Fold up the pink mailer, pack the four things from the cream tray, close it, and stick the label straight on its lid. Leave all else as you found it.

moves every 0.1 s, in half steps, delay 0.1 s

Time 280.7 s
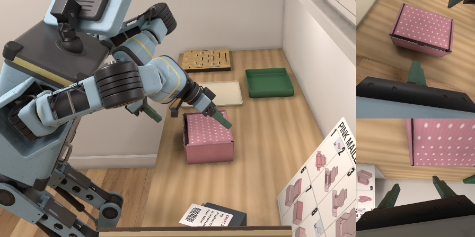C529 R527657512568573502474521594078e460590445 L473666542562579503505500400000e480594601

R477478394468470491493e438524394 L518458553
R476478395468468491500e430532399 L526444573501500503500
R473478396468468491493e421536402 L534442575500502507514
R466482399469470492500e413546407 L556452561500504519510
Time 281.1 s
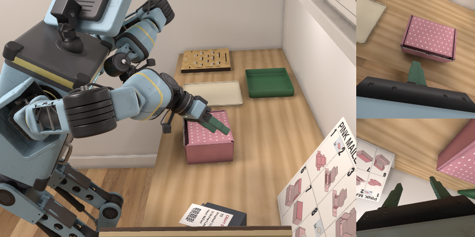C529 R522652489573568502456544578064e445596422 L479655556560580503504500400000e477588622

R461490400469470492493e403550414 L577466544499506531520
R451498403469470492500e393560422 L591476529501506539500
R442504409469470492494e385562434 L594480521501508542518
R436512412471472493500e378568446 L590482519500510540500
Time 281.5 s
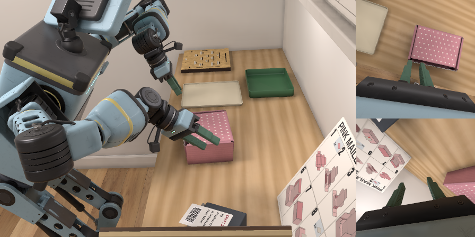C529 R511651469576564504444562555051e422609405 L497649563537593501499501400030e473593641

R434512415472472491494 L586482519499508538506
R430516418472472491500 L573484517501508532500
R429516419472472491494 L557488511501506524500
R429516419473474494500 L532492507500504514500
